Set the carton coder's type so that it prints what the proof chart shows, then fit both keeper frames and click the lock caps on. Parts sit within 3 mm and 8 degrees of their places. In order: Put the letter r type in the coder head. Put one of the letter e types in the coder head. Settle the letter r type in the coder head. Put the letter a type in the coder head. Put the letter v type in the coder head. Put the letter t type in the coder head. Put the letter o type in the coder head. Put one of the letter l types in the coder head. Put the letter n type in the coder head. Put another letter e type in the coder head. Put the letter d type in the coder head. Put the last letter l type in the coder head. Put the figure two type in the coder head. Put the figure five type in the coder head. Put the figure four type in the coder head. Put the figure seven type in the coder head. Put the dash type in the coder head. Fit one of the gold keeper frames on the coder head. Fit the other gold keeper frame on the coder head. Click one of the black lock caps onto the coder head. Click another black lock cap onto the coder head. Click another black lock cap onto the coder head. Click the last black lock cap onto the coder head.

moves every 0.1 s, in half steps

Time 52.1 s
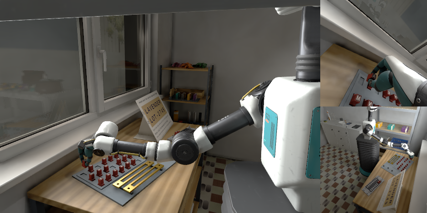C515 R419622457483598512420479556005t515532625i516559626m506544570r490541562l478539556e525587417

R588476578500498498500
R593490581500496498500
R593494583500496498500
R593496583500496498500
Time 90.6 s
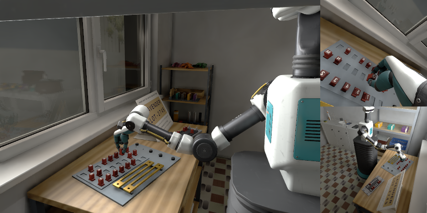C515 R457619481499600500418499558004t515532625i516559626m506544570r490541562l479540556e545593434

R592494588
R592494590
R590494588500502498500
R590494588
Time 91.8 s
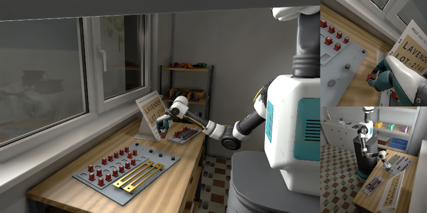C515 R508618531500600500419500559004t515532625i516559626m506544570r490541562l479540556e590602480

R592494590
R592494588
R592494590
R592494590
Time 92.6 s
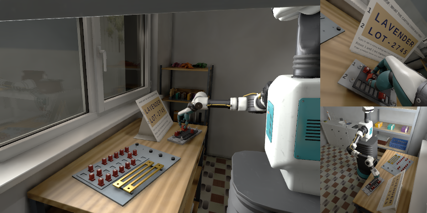C515 R542618564500600499419500559005t515532625i516559626m506544570r490541562l479540556e628565504

R592492590
R590492588
R580496577
R563502558
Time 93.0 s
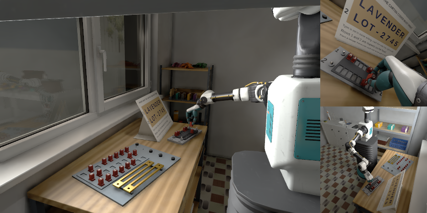C515 R556618579500600500420500559005t516532625i516559626m506544569r490541561l479540556e630551507

R543512532
R522518511
R508518499t499505499
R501514494
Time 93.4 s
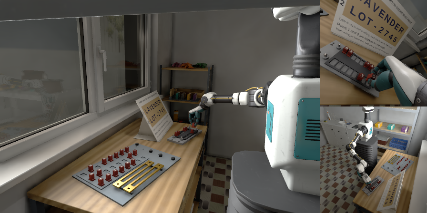C515 R562621584500600499419500559005t516532625i516559626m506544569r490541561l479540556e629558506

R501506494
hold
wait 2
R501496496
R501498496
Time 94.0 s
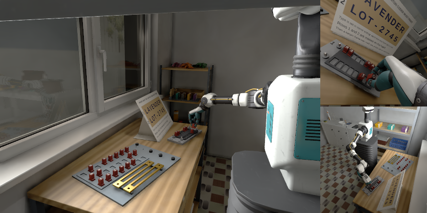C515 R562623584500600500419500559005t515532625i516559626m506544569r490541561l479540556e628559506

R503512495502500502500
R503526495
R503534493502500502500
R501528496
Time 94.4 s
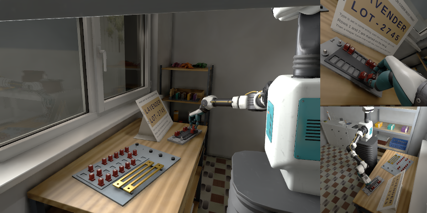C515 R562627584499600500419499559005t515532625i516559626m506544569r490541561l479540556e628563505

R501520496
R501514496
R501508494
R501506496
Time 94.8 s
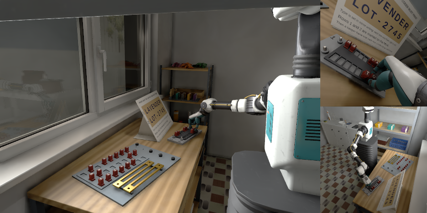C515 R562631584499600501419498559005t515532625i516559626m506544569r490541561l479540556e626567504

R501502496
R500500498
hold
R501498496
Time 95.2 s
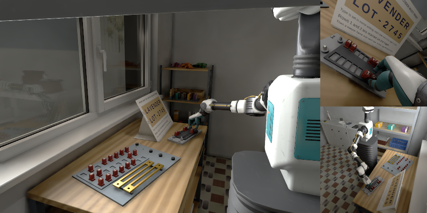C515 R561632584499600501419498559005t515532625i516559626m506544569r490541561l479540556e625569504

hold
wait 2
Rt500502499i500498499
Rt500501500i500500501
R503496495t500498500i500502500
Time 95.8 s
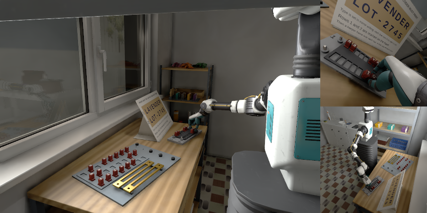C515 R562632584499600501419498559006t515531625i515560626m506544569r490541561l479540556e626568504

R501492496t500496500i499504500
R501480496t500489500i499511499m500500501r500500501l500500501
R497466494t500489499i499513499m500500502r500500502l500500502
R488450488t500493500i500509500m500499503r500499503
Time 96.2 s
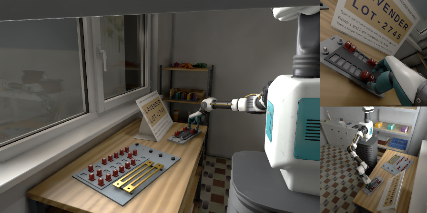C515 R561630584499600501419499559018t515523625i515569625m506544570r490541562l478540557e627566504

R472444474m500499503r500500502
R443456454m500500502r500500502l500500501
R420474435m500500502r500500502
R404492423
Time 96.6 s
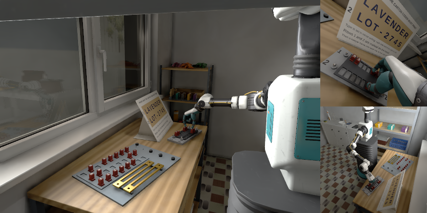C515 R552622577499600501419499559023t515520625i515573626m506543573r490540565l478540558e628563505

R400496422l501499501
R398496422
R398496424
R398496424
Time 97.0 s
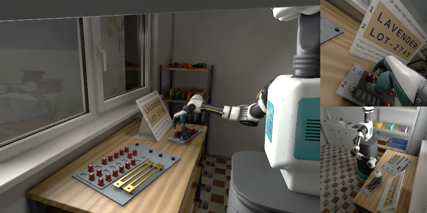C515 R531622562499600501420498559022t515520625i515573626m506543574r490540566l479539559e618580500

R398498424500498498500
R398496422
R400496424
R400496424
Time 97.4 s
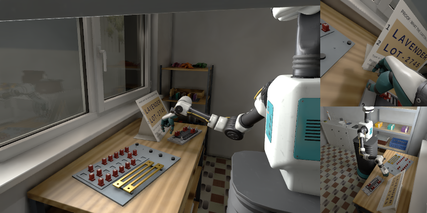C515 R512622548500600501419499559022t515520625i515573626m506543574r490540566l479539559e598593490

R400498424
R400498424
R400498424500498500500
R400496424
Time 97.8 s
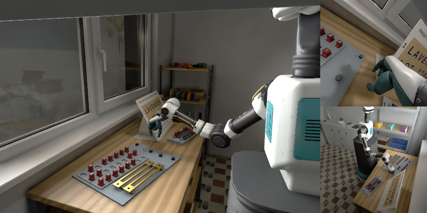C515 R493622535499600501419499558022t515520625i515573626m506543574r490540566l479539559e577598478

R398496424
R400496424500500500500
R400496424
R400496424
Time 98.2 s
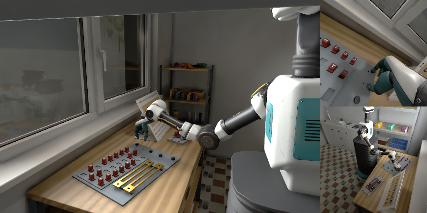C515 R473622521500600500419500558022t515520625i515573626m506543574r490540566l479539559e559595465

R402496425
R402496427500500500500
R409498430
R425504442
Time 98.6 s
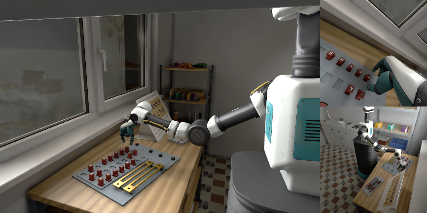C515 R455622508500600500419500558022t515520625i515573626m506543574r490540566l479539559e545586455

R447510457
R472516476
R490518489
R500514498
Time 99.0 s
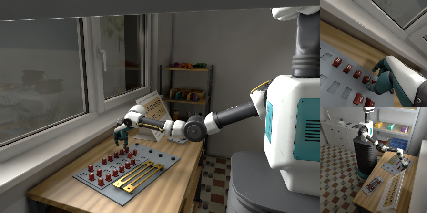C515 R450626504500600500419500558022t515520625i515573626m506543574r490540566l479539559e540580452

R502510500
hold
hold
hold
R503514495t500507500i500494500
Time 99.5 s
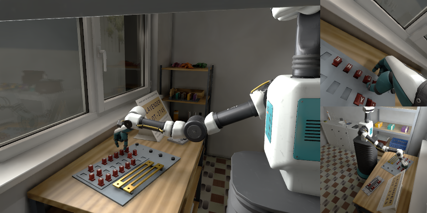C515 R449627504500600500419500558022t515520625i515573626m506543574r490540566l479539559e540580452

R503532495
R503538495i500494500
R502524498t500506500i500493500
R502510498t500505500i500493500
